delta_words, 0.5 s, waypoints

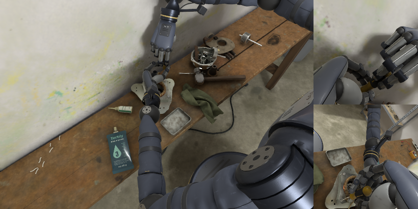R 17 590 573, -4 100 5, -30 4 -95, 33, tips 15 23 124, 24 71 125, 6 71 125, -10 40 66, -22 39 60. L 10 634 573, 67 7 74, 74 7 -67, 14, tips 15 -32 125, 24 -60 125, 7 -61 125, -11 -42 56, -22 -42 51. Base. Camera 783, -3 85 53, 100 3 0

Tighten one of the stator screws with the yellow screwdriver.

R left 4 up 1 away 1 tipaway 0 close 4t500501500i500499500m500499500r500499500l500500499 L left 1 tipaway 0 close 14t501489497i499505499m500505498r500500500l501501501 B500500500
